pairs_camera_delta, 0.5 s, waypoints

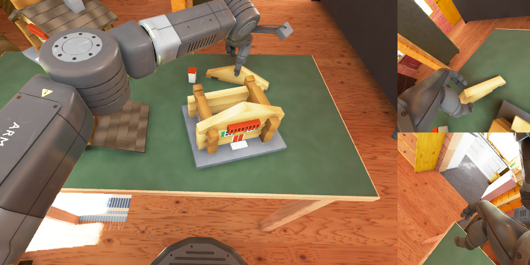R 421 32 385, 0 56 83, 22 81 -54, 50, tips 15 14 125, 24 79 125, 7 79 125, -10 40 66, -22 39 60. L 127 -209 613, 1 56 83, -31 79 -53, 46, tips 15 -16 125, 24 -77 126, 7 -77 126, -10 -41 66, -21 -39 60. Base. Camera 460, -1 -55 -83

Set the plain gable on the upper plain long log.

R: position x=+0 y=+0 z=+0 grip=-1 thumb thumb_x=+0 thumb_y=+0 thumb_z=+0 index index_x=+0 index_y=+0 index_z=+0 middle middle_x=+0 middle_y=+0 middle_z=+0 ring ring_x=+0 ring_y=+0 ring_z=-1 little little_x=+0 little_y=+0 little_z=+0 | L: position x=+0 y=+11 z=+18 rotation rx=+0.0 ry=+0.0 rz=+0.0 grip=-13 thumb thumb_x=+0 thumb_y=-9 thumb_z=-1 index index_x=-1 index_y=+8 index_z=-1 middle middle_x=+0 middle_y=+8 middle_z=-1 ring ring_x=+0 ring_y=+0 ring_z=-1 little little_x=+0 little_y=+0 little_z=-1 | base forward=+0 left=+0 turn_left=+0.0
